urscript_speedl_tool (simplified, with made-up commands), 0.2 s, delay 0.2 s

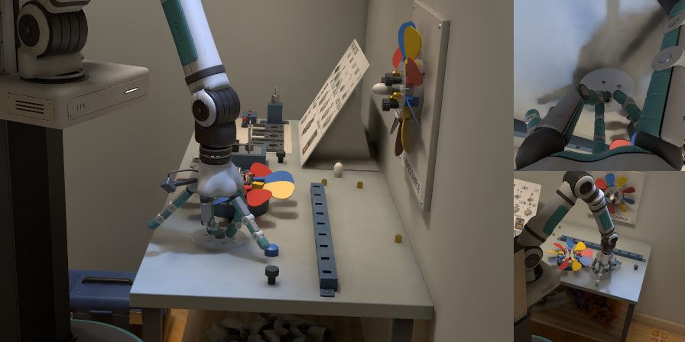R -60 594 1430, 1 100 3, 36 -3 93, 31, tips 0 7 137, 113 -37 129, 19 26 147, -18 26 146, -113 -37 129. Camera 614, 1 31 95, 100 -3 0

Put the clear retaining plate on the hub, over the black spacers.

speedl(in_tool([0.000, 0.000, 0.000, 0.00, 0.00, 0.00]), a=5)
rq_move(212)
set_thumb([0.000, 0.000, 0.000])
set_index([0.000, 0.000, 0.000])
set_middle([-0.008, -0.009, -0.001])
set_ring([0.003, -0.006, 0.002])
set_little([0.000, 0.000, 0.000])
